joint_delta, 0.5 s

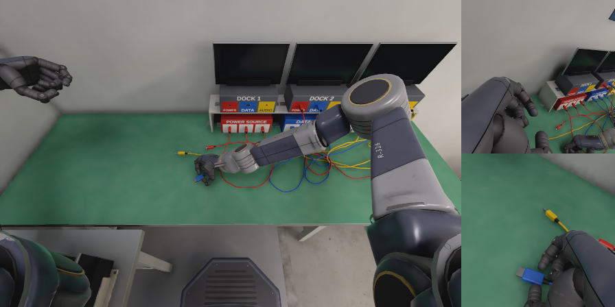R joints 8 87 -132 85 24 -9 117, 437 110 797, -27 39 -88, 83 56 -1, 12, tips 17 28 106, 18 65 108, 6 44 74, -10 40 66, -21 39 60. L joints 67 72 -35 62 107 -103 9, 479 386 1139, -16 -82 -56, -98 19 0, 12, tips 18 -28 107, 17 -66 108, 6 -43 74, -10 -40 66, -21 -39 59. Torso joints 556. Base. Head 0 54. Camera 107 2 1408, 59 0 -81, 0 -100 0

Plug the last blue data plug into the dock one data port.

R501497502499498498499493t500505500i500494500m500500500r500500499l500501500 Lt500500501i500500500m500500500r500500500l500500499 B500500500 E499499
